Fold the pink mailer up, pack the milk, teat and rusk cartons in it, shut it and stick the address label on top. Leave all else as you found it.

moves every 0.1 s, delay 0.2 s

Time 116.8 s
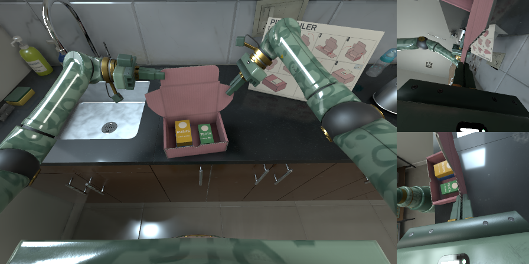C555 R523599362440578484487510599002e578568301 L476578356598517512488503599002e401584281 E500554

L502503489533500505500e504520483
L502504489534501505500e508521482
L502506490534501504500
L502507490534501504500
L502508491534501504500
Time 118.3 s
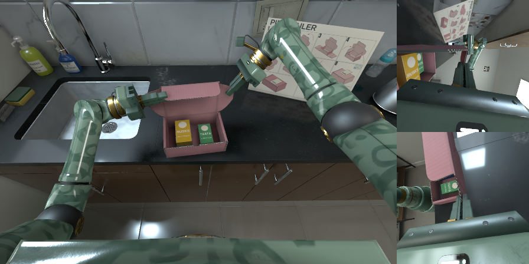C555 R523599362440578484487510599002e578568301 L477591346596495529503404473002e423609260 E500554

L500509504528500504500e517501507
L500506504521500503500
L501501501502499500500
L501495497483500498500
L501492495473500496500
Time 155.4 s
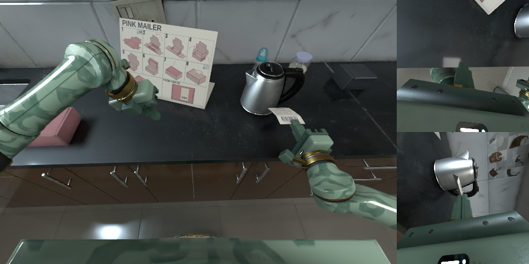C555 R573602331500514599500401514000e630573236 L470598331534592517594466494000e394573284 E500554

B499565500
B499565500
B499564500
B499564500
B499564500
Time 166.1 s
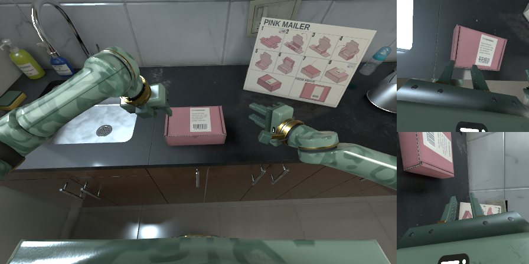C555 R542601343456534583484406530030e627572256 L471599335523591534597477496040e396573286 E500554

L500500500500500500500
hold
hold
hold
hold
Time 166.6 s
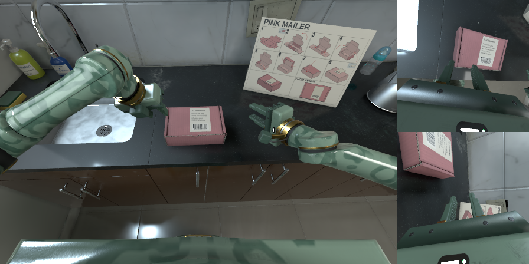C555 R542602343456534583484406531030e627572256 L470598335523591534597477496040e396573286 E500554

hold
hold
hold
hold
hold
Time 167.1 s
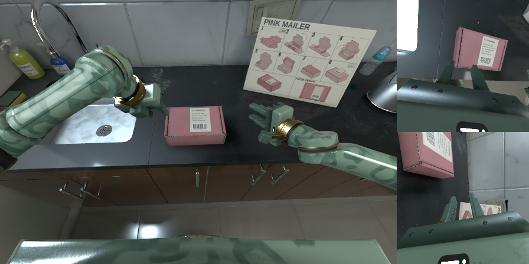C555 R542602343456534583484406530030e627572256 L470599335523591534597477496040e396573286 E500554

hold
hold
hold
hold
hold
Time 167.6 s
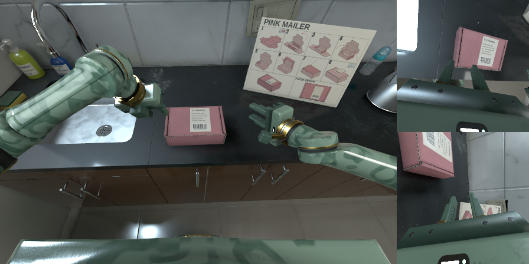C555 R542602343456534583484406530030e627572256 L470599335523591534597477496040e396573286 E500554

done
